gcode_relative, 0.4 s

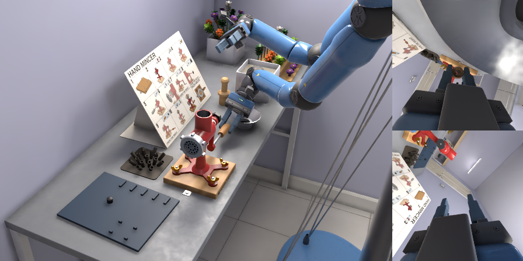R 554 -85 307, -1 100 -1, -77 0 64, 47. L 483 46 58, 17 79 -59, -96 1 -27, 27. Base. Camera 45 1263 901, 35 -76 -55, -91 -42 1

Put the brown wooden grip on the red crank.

T2 G91 G1 X0.1 Y6.4 Z-0.5 A0.0 B0.0 C0.0 S0.0
